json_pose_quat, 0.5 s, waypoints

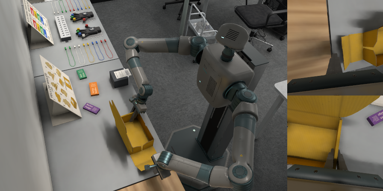R 561 -125 18, 38 3 -92, 7 -100 0, 12. L 561 287 45, 2 -25 -97, 7 -97 25, 0. Base. Camera 916 844 1427, -27 -60 -75, -93 37 4
{"right": {"position": [0.561, -0.125, 0.018], "rotation": [0.009, -0.980, -0.036, -0.195], "gripper": 0.012}, "left": {"position": [0.561, 0.287, 0.045], "rotation": [0.126, 0.991, 0.038, 0.004], "gripper": 0.000}, "base": [0.000, 0.000, 0.000]}

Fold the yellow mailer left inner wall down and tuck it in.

{"right": {"position": [0.562, -0.127, 0.009], "rotation": [0.006, -0.981, -0.035, -0.191]}, "left": {"position": [0.562, 0.287, 0.032], "rotation": [0.128, 0.991, 0.038, 0.005]}}
